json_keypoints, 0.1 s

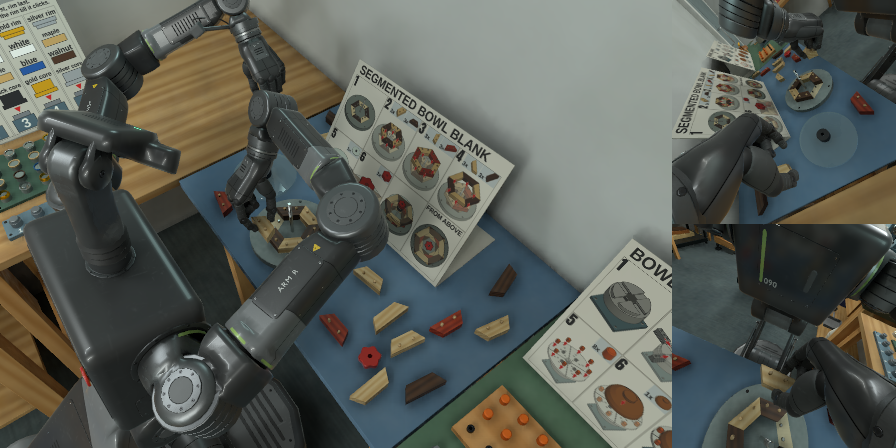R 311 71 121, 6 -29 -95, -100 3 -7, 11, tips 15 28 124, 15 64 125, 6 45 62, -10 43 56, -22 42 51. L 486 344 164, 0 0 -100, 1 100 0, 22, tips 15 -21 124, 15 -72 125, 6 -44 74, -10 -40 66, -21 -39 60. Base. Camera 59 -530 931, 36 50 -79, 80 -59 -1
{"right": {"points": [303.6, 106.5, 235.5, 326.3, 70.7, 122.2, 295.4, 71.6, 120.0], "thumb": [14.8, 28.5, 123.8], "index": [15.1, 64.1, 125.0], "middle": [6.5, 44.9, 62.5], "ring": [-10.2, 43.3, 55.7], "little": [-22.0, 42.1, 51.0]}, "left": {"points": [486.7, 343.2, 283.7, 486.5, 364.6, 163.8, 486.2, 322.8, 163.6], "thumb": [15.3, -21.2, 124.0], "index": [15.4, -72.3, 125.3], "middle": [6.5, -43.6, 74.2], "ring": [-10.0, -40.3, 66.0], "little": [-21.4, -38.9, 59.6]}, "base": [0.0, 0.0, 0.000]}

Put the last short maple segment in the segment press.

{"right": {"points": [314.1, 117.2, 240.9, 326.0, 80.8, 126.7, 306.3, 84.1, 125.3], "thumb": [16.8, 43.8, 119.2], "index": [17.1, 49.3, 120.2], "middle": [6.5, 44.9, 62.4], "ring": [-10.3, 43.6, 55.5], "little": [-21.6, 42.2, 51.1]}, "left": {"points": [486.5, 343.4, 283.9, 486.2, 364.7, 164.0, 486.0, 323.2, 163.8], "thumb": [15.4, -20.8, 124.0], "index": [15.8, -72.1, 125.3], "middle": [6.5, -43.9, 73.8], "ring": [-10.2, -40.2, 65.1], "little": [-21.0, -39.3, 59.2]}}
